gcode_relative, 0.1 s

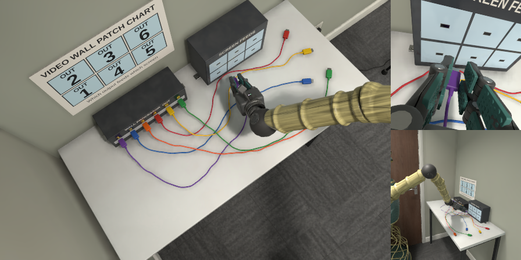R 896 -296 95, 85 -20 -48, -23 -97 1, 19. Base. Camera 478 51 1185, 31 -11 -94, -54 -84 -8

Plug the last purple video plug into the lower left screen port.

G91 G1 X5.2 Y3.5 Z-3.3 A0.0 B0.0 C3.1 S0.0
